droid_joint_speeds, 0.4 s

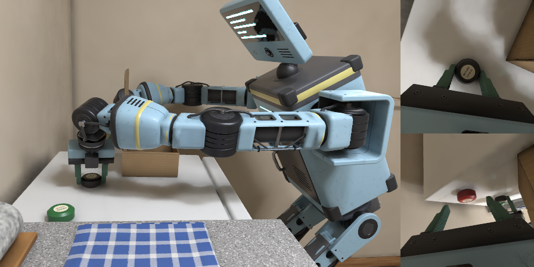R joints 117 29 -90 56 124 -47 130, 745 -139 901, 38 67 -64, -87 50 0, 85. L joints 116 8 -76 30 93 -81 -60, 718 116 870, 7 -34 -94, -98 -18 -1, 54. Torso joints 351. Base. Camera 576 923 1225, -18 -95 -25, -98 16 9

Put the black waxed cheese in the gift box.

[0.00, 0.00, 0.00, 0.00, 0.00, 0.00, 0.00, 0.22, 0.12, 0.30, -0.13, 0.55, 0.14, -0.05, 0.34, 0.64, 0.001, 0.000, 0.000, 0.000]
